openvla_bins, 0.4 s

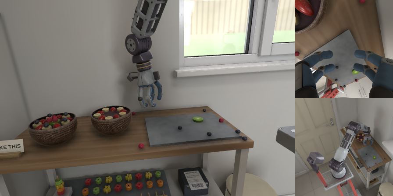R 25 23 714, 23 91 33, 39 -40 83, 48, tips 18 -32 131, 18 32 131, -18 31 130, -18 -31 130. Camera 329, -5 -96 -29

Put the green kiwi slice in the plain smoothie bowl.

172 136 132 128 80 158 96 128 128 128 128 128 128 128 128 128 128 128 128
